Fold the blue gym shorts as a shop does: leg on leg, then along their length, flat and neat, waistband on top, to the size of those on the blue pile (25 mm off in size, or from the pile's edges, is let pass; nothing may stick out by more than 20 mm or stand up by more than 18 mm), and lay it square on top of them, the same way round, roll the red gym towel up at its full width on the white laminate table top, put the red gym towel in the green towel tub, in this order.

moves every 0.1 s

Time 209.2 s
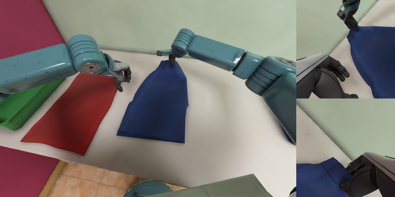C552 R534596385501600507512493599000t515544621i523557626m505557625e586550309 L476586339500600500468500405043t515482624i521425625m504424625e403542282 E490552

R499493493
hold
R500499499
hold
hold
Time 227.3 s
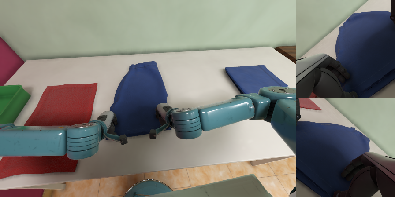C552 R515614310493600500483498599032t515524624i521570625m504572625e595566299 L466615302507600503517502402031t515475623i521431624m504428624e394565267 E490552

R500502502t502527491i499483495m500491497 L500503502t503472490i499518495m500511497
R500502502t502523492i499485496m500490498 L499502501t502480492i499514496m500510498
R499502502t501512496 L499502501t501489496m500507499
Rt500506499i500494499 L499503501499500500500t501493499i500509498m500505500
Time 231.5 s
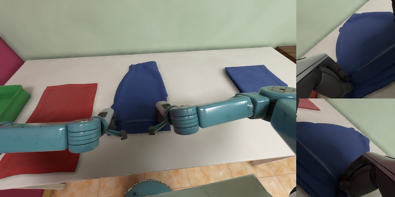C552 R514615313492600501483498599000t516544622i520555625m504552623e595566300 L466614305507600503517502401000t516457622i520442626m504444625e394564268 E490552

R501504498t499495501i500501499m500506501 Lt500504501i502501499m500498500
R502504497t500488503i502506501m501509503 L500505497t498511502i501497500m500495501
R501504497t500487503i501506501m501508503 L500505496t498512502i501496500m500495500
R501504497t499485502i500508501m501510502 Lt498512502i501495500m500493501
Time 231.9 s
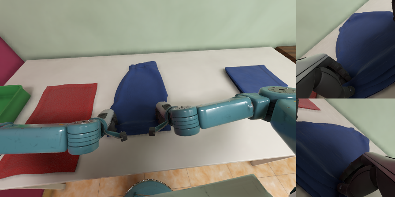C552 R515615313493600501483498599006t516537623i521559625m504558624e595566300 L466615304507600503517502401012t515467624i521439625m504440625e394564267 E490552

R501505497t499485502i500509501m500510502 L500504497t499510501i501494500m500493501
R501505497t499485502i500509501m500511502 L500503497t499510501i501494500m500492501
R501505497t499485501i500509500m500510502 L500503497t500510500i500493500m500492501
R501505497t499484501i500508500m500510502 L500504497i500494500m500492501
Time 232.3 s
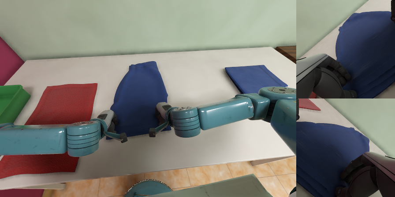C552 R515615312492600501483498599024t515528624i521568625m505567625e595567299 L466615303507600503517502401027t515475624i522432625m504433625e394565267 E490552

R501505496t499484501i500508500m500510502 L500503497t500508500i500493500m500492501
Rt500486501m499509502 L500503497m500493501
R501505497t500486501i500506500m499510501 L500502498t500508500i499494500m500492501
R501504496 L500502497t500507500
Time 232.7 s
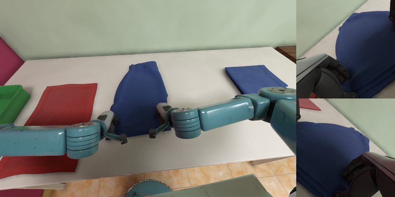C552 R515615311492600501483498599039t515520624i521575625m504573625e595567299 L466615302507600503517502401039t515480624i521426625m504427625e394565267 E490552

R501503496t500486500i500504500m500510501 L501502497t500509500i499495500m500492501
R501503496t500492500i500503500m500506500 L500502498t500503501m500495501
R501502496 L500502498t500501500i500497500
R501502497t500502500i500500501m500500501 L500502497t500497500i500500501m500499500
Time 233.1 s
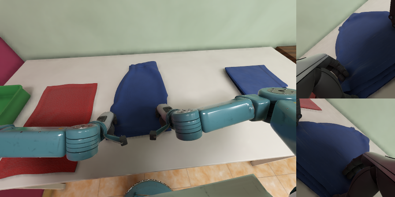C552 R515614309493600501483498599051t515513624i521579625m504580625e595567299 L466615301507600503517502401047t515484624i521422625m504423625e394565267 E490552

R500502497t500510500i500495500m500496500 Lt501492499i500504500m500502500
Rt501518498i500489499m500493499 L500502498t501487498i500508499m500504499
R500502498t501524495i500485497m500491498 L500502498t501488499i500508499m500505500
Rt501516497m500492499 Lt500494500i500505500
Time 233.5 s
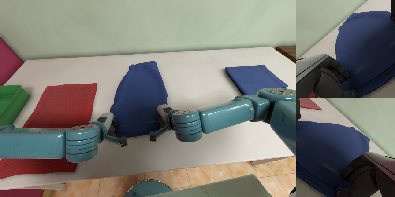C552 R515615309493600501483498599021t516534621i521567624m504572624e595567299 L466615300507600503517502401029t516472623i521429625m504427624e394565267 E490552

Rt500504500i500496500 L500502499t500499500i500502500m500503500
Rt499496502i500501501 Lt499501500
Rt499495502m500497501 Lt499502500i500501500
Rt499495502 Lt500503501i500500501m500501501
Ri500501501 Lt500503501
Rt500497501
Rm500497500
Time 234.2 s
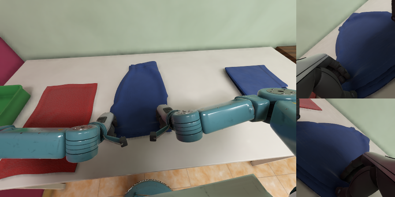C552 R515614309493600501483498599022t515530624i521566625m504569625e595567299 L466615300507600503517502402031t515475624i521430626m504429625e394565267 E490552

Lm500502500
R501500499500500500500t500498500 L500501499500500500500
R501497499501500499500 L500497498501500501500
R502495499502500499500 L499495498501500502500
R503493499503500499500 L498494499501500501500
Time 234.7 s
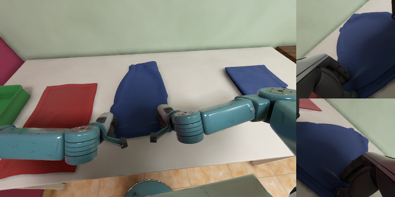C552 R516613308494600503483496598023t515528624i521566625m504566625e595567299 L466613300505600505517504402031t515476624i521430626m504430625e394565267 E490552

R504494499 L497494499501500501500
R505495498t500494500i500505500m500505500 L497495498
R507495499t500489500i500510500m500510500 L497496499t500505500i500496499m500495500
R508496499 L496497499t500507500i500494499m500493500
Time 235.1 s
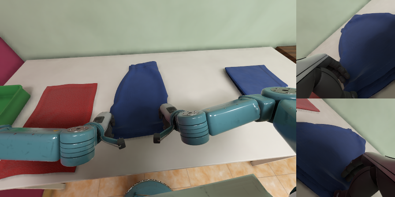C552 R519611308494600504483495598037t515521624i521573625m504573625e597566299 L464611299504600505517505402035t515478624i521428625m504428625e393564267 E490552

R506497499 L497498499i500495500
hold
R501500500
hold
hold
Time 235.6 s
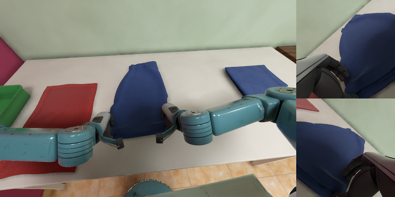C552 R520610308494600504483495598044t515517624i521576625m504576625e599565298 L464611299504600505517505402044t515482624i521424625m504423625e393564266 E490552

R498500499
R495500499500500499500
R492500499500500498500 L500500500500500501500
R490501499501500498500 L501501501500500502500
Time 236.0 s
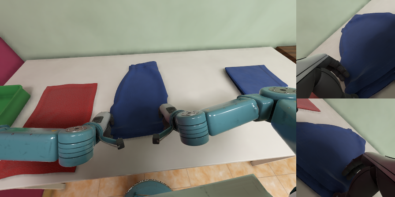C552 R518610307496600504483495598044t515517624i521576625m504576625e596566299 L464611299504600505517505402044t515482624i521424625m504423625e393564266 E490552

R491502499501500497500 L501502501500501502500
R494503499 L501502500500501502500
R497505500500500498500 L500504500
R499507500 L500505500
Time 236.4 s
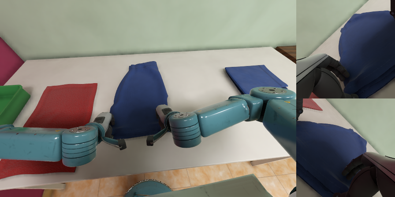C552 R515612307499600505483495598044t515517624i521576625m504576625e591568301 L464612299501600505516505401044t515482624i521424625m504423625e394565267 E490552

R500506500 L500505500
R500505499 L500504500
L500503500
R500501500
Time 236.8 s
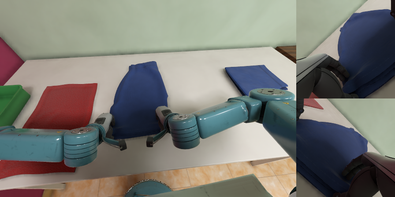C552 R515613307499600505483495598044t515517624i521576625m504576625e591569300 L464614299501600505516505401044t515482624i521424625m504423625e394565267 E490552

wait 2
R500501500 L500501500
R500502500 L500502500
R500503500 L500503500
R500503500 L500503500
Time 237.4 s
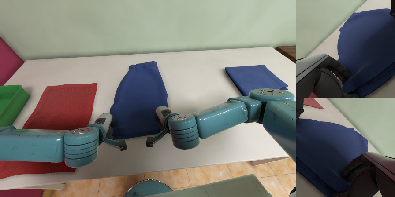C552 R515614307499600505483495598044t515517624i521576625m504576625e591570300 L464614299501600505516505401044t515482624i521424625m504423625e394566267 E490552

R500503500 L500503500
R500503501 L500504500
R500504501 L500504500
Rt500500501 Lt500501501
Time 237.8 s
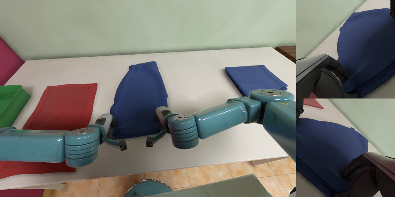C552 R515615307499600505483495598044t515517624i521576625m504576625e591570300 L464615299501600505516505401043t515482624i521424625m504423625e394566267 E490552

R500503500 Li501500500
Lt500502501
hold
Rm500501501
hold
R501503501501500500500t501504500i500499500m500499500 Lt500498500i500501500
Rt501510498i500494499m500497499 L499503501501500501500t501492499i499505499m500502500
R500502502t502520496i500488498m500494498 L499502502502500501500t501482497i499511498m500505499
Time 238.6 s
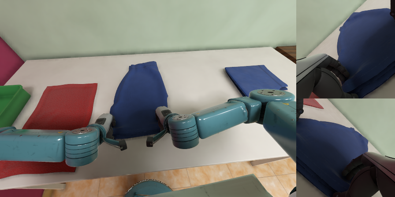C552 R515615307499600505483495598040t515520624i521574625m504575625e591570300 L464615299501600505516505401041t515480624i521425625m504424625e394566267 E490552

R499502503502500500500t502529492i499482496m500490498 L499502503t502473492i499518496m500509498
R499501503t502527491i499483495m500489497 L499502503t503472490i500519495m500511497
R500501502t501515495i500489497m500491498 L500501503502500500500t502484494i500512497m500509498
R500501502501500501500t500505499i500493499m500495500 L500501502t500495500i500507499m500506500
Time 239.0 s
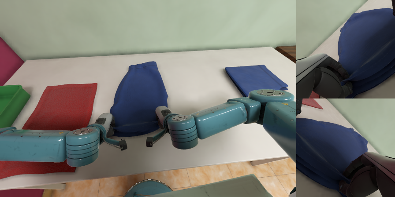C552 R515615308499600507483493598003t517544618i520561622m504564622e591570300 L464615301501600507516507402004t517456618i521440623m504435622e394566266 E490552

R500502502t500499502i500496500m500498501 L500502502t500499501i499505500m500502501
R500502502501500500500t499499502i500496500m500498501 L499503503501500500500t500500501m500502501
R500502503t499497502i500498500 L499503503t499502502i500503500
R500502503501501500500t499496502 L499503502501499501500t499503502i500501500m500501501
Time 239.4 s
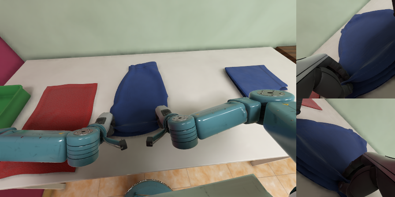C552 R515615309498600508483492598004t517542621i521560624m504562624e591570300 L464615302501600509516509402004t516459620i520441624m504438624e394566266 E490552

R500503503501501500500t499495502i500499500 L499503503t499504502m500500501
R500503503501500500500t499500501i500497500m500498500 L499503503501500500500t500500501i500502500m500501500
R500503503501500500500t499502500i500497500 Lt500500501
R500503503501500500500t500509497i500492498m500496499 L499503502501500501500t501493498i500506498m500503499
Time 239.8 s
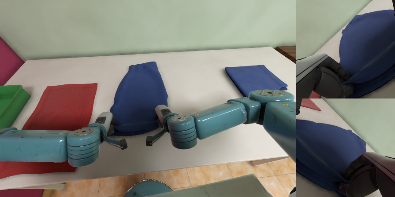C552 R515615310498599510483490598005t516540622i521559624m504561624e591570300 L464615303501599511516511402006t516460622i521441624m504438624e394567266 E490552

R501502503501500499500t501514494i499489496m500494498 L499502503t501488496i500510497m500505499
R501502504501500499500t502521491i499484494m501491497 L499502504t502480491i499515494m500508497
R500503504501500500500t502521490i499484493 L499503503501500500500t502480491i499515494m500508497
Rt502523489i500483493m501492497 L499503502t503477489i499517493m500508497
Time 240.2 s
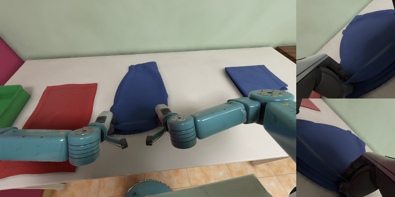C552 R515615311498599512483488598002t516542622i520558624m505559624e591570300 L464615303500599512516512402002t516459622i520443624m504441624e395567267 E490552

Ri500482492m500491496 Lt503476488
Rt502523488 Li500518492m501508497
Rt502524488 Lt503475488i500519492m501509497
Rm500490496
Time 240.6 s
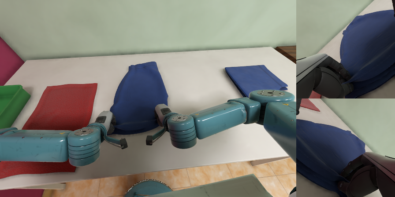C552 R515615311498599512483488598001t518542621i524557624m504559624e591570300 L464615304500599513516513402001t517459622i525444624m504442624e394567266 E490552

Ri496482492 Lt502474487m500510496
L500503501t502473487i492515493
Ri497481492 Lm500510496
Li492516493
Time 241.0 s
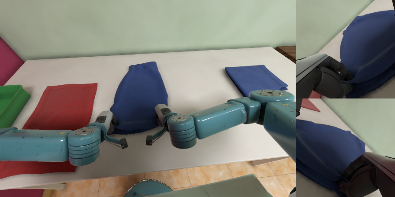C552 R514615311497599512483488598001t517542621i521558624m504558624e591570300 L464615304500599513516513402000t516458622i526445624m504443624e395567267 E490552

Li495518492
Rt502525488m501490496 Lt505474487i498520491
hold
hold
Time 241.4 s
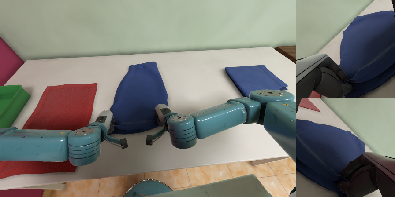C552 R514615312497599512483488598001t518542622i523558625m504558625e591570300 L464615304500599513516513402000t513458622i516443625m503443624e394567267 E490552

Ri496481491
Ri496480491
R500502501 L498502500
R500499501 L498500500
R500496502498500501500t502526487m501489495 L498497502498500500500t506473486
R500492503 L499493503497500499500
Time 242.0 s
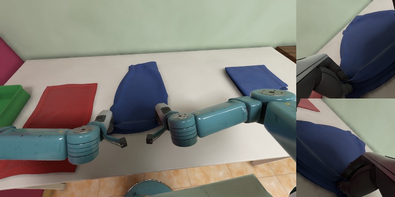C552 R515613312497599510483489598001t518542622i522557625m504558625e592569300 L463613304500599511516511402000t513458622i516443625m503444624e394566266 E490552

R500488505498500501500 L499488504
R500486506498500501500 L499486505498499499500
R499485507498500501500 L499485507
R499485508 L499485508
